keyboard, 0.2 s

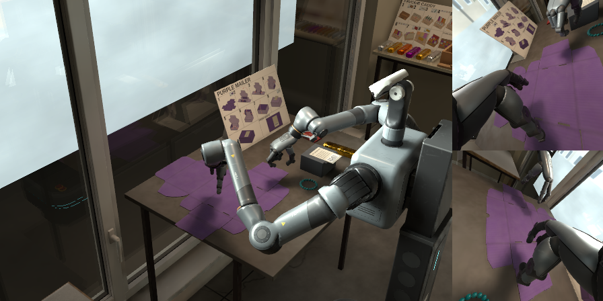R 214 1160 1768, -1 100 0, -98 0 -21, 27, tips 17 15 113, 26 74 109, 6 44 74, -13 40 66. L -25 1141 1628, 0 100 0, -6 0 -100, 96, tips 17 13 122, 29 -106 123, 6 -107 125, -18 -107 121. Camera 1263, 0 53 85, 100 0 0

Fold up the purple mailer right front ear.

R> f5 x1 thumb 0 3 -3 index 0 0 -1 ring 0 0 1 L> d1 f15 w17 e11
